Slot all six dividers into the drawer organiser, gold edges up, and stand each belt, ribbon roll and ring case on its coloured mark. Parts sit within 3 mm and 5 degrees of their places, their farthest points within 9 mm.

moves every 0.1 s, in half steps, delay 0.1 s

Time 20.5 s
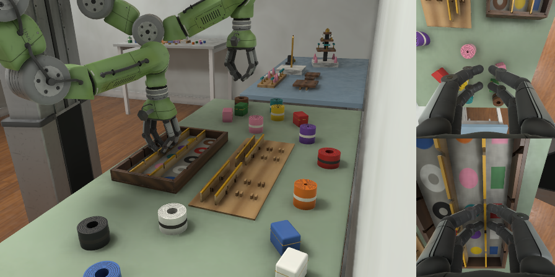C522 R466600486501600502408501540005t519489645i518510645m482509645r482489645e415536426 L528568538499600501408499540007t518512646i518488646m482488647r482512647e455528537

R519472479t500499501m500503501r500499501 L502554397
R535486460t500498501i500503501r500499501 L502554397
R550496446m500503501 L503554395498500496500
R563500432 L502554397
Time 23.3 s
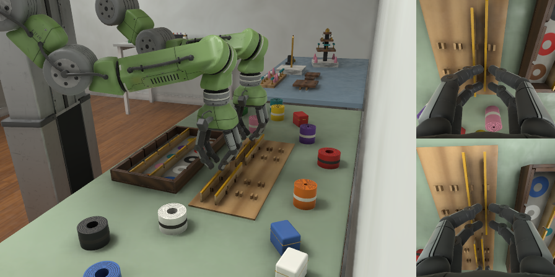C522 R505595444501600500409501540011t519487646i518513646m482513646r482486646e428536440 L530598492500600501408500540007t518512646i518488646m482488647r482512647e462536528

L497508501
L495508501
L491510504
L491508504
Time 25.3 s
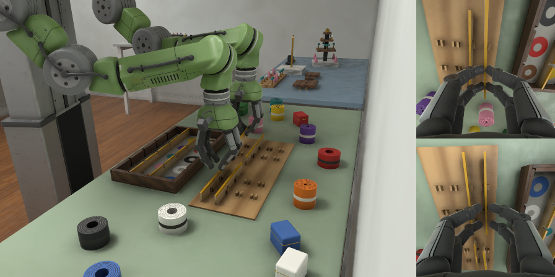C522 R505595444501600500409501540011t519487646i518513646m482513646r482486646e428536440 L525592494500600501405500530000t518505645i518492645m482492646r482505645e457534530

R499500502 L453498514499460502500
L453498514500460500500
L452500516500460500500
L452500516500460500500
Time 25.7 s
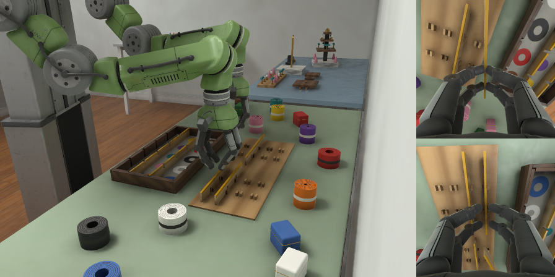C522 R505596444501600500409501540011t519487646i518513646m482513646r482486646e428536440 L516592497500600500400500502000t518505645i518492645m482492646r482505645e448533534

L450500515500460500500
L451498513500460500500
L453500514500458500500
L453500514500460500500
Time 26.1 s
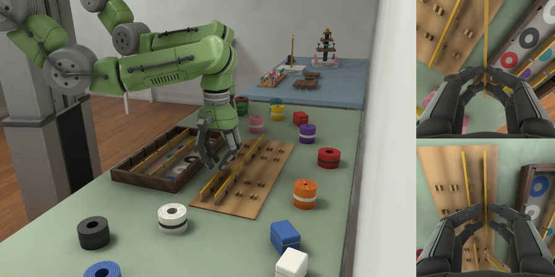C522 R505596444501600500409501540011t519487646i518513646m482513646r482486646e428536440 L506592499501600500404501473000t518505645i518492645m482492646r482505645e440531539

L452500516499460502500e462498526
Re502494501 L453498514499460502500e478504515
L452500516500460500500
L450500515500460500500e462500529
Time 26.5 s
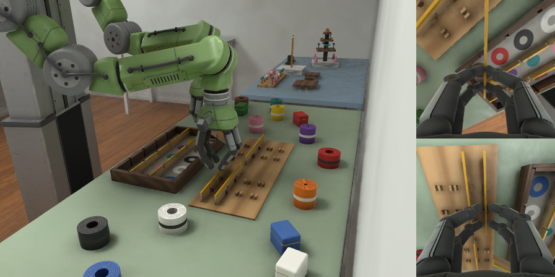C522 R506595444501600500409501540011t519487646i518513646m482513646r482486646e428535440 L496592502500600500415500447000t518505645i518492645m482492646r482505645e432530545

Re500504500 L450502515500460500500e462508529
L453500514500460500500
L453498514500458500500
L453500514499458502500
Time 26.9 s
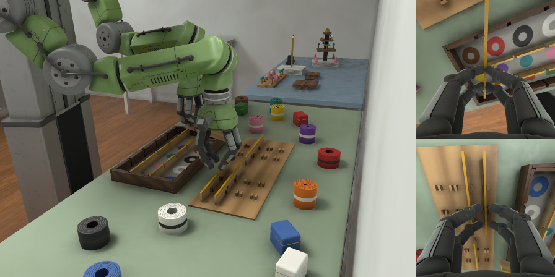C522 R505596444501600500409501540011t519487646i518513646m482513646r482486646e428535440 L487592505501600500434500425000t518505645i518492645m482492646r482505645e424530551

L453500514499460502500
L455500513500464500500
L463504511500470500500
L475508507500480500500
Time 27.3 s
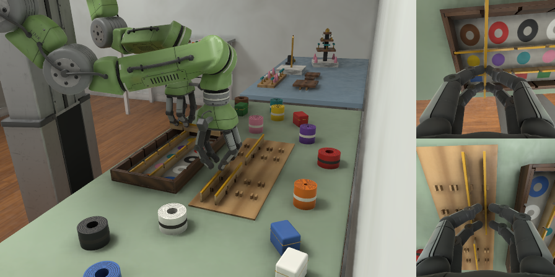C522 R505596444501600500409501540011t519487646i518513646m482513646r482486646e428535440 L478592508501600500455500411000t518505645i518492645m482492646r482505645e419528558

L486506504500490500500
Le500542500
Le500540496
Le501540494
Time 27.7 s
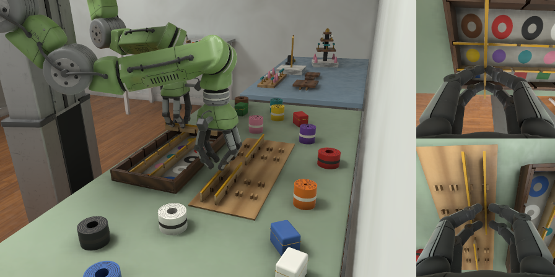C522 R505596445501600500409501540011t519487646i518513646m482513646r482486646e428535440 L476593508501600500459500409000t518505645i518492645m482492646r482505645e418528559

hold
hold
Re500498500 L500506500495500504500t500472481m500544464e495512493
Re500496500 L500514500492500507500e490518485
L501524498493500508500
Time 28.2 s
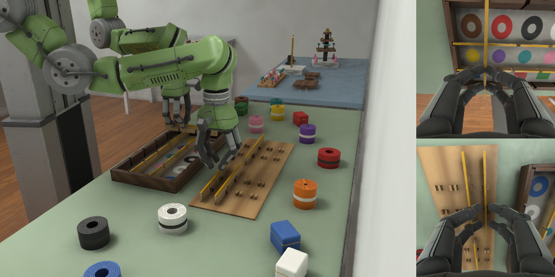C522 R505596445501600500409501540011t519487646i518513646m482513646r482486646e428535440 L476594508499600498459498409000t518505645i518492645m482493646r482505645e417530558

L499530497
L498534499
L499532502
L499528502
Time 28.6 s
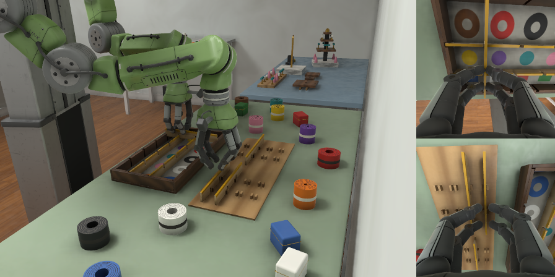C522 R505596444501600500409501540011t519487646i518513646m482513646r482486646e428535440 L476600508497600496459495409000t518505645i518492645m482493646r482505645e417532557

L500520500
L498512499
hold
hold
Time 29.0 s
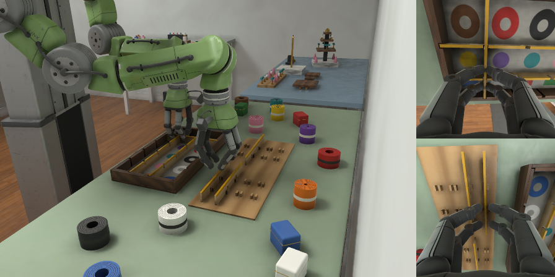C522 R505595445501600500409501540011t519487646i518513646m482513646r482486646e428535440 L476602508497600496459495409000t518505645i518493645m482492646r482505645e417533557

R513484501499508502500 L500504500t500485492i500525486m500526485r500476486
R529470503499516502500 L500500500t500499500i500501500m500501500r500499500
R552470507500526500500 Lt500501500i500499500m500499500r500501500
R564482509502534501500 Lt500501500i500499500m500499500r500501500
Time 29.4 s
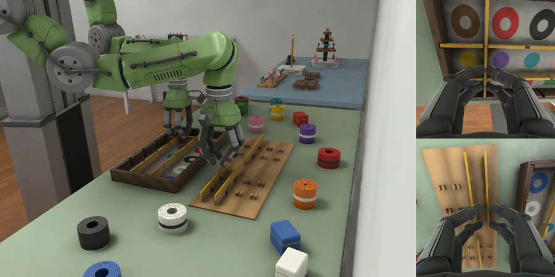C522 R509592445500600500412500547011t519487646i518513646m482513646r482486646e434534441 L476602508497600496459495409000t518507645i518491646m482491647r482507646e417533557

R559492506502530501500e545496503 Lt500502499i500499499m500499499r500501499e500510500
R541496505500522500500e542496504 L500496500t500502499i500499499m500498499r500502499
R520498502500512500500e522500501 L500474500i500498499
L503452499t500501500i500499500m500499500
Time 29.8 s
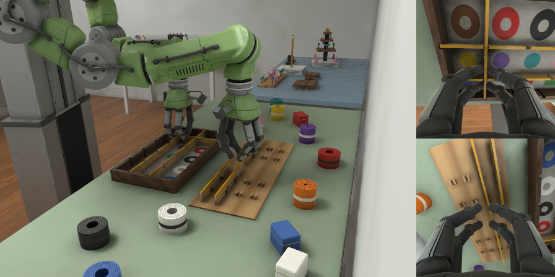C522 R520590446500600500422500563011t519487646i518513646m482513646r482486646e443533441 L477602508496600496459495409004t518509645i518490645m482489646r482509646e417533557

L516442496500502500500m500499501r500502501
L535448495500506500500t500502501i500499501m500499501r500503501
L563466491501508498500t500503501i500499501r500503501
L586486488503510499500t500503501i500499501m500499500
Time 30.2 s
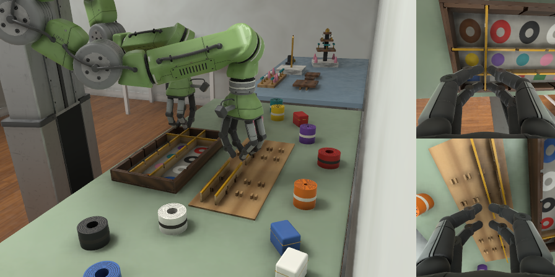C522 R520590446500600500423500564011t519487646i518513646m482513646r482486646e443533441 L482591508497600495457494410006t518511645i518488646m482488646r482511646e421532551

L601496485503512499500t500502501i500499501
L609498484501514498500r500501500
L611498484501514498500
L609498484502514497500
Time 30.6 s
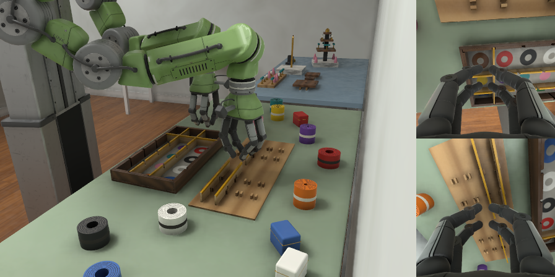C522 R520590446500600500423500563011t519487646i518513646m482513646r482486646e443533441 L503591505496600497449496414010t518513646i518487647m482487646r482513646e439536539

L609498484502514497500
L609500484500514496500
L610498485500514496500
L609500484500514496500
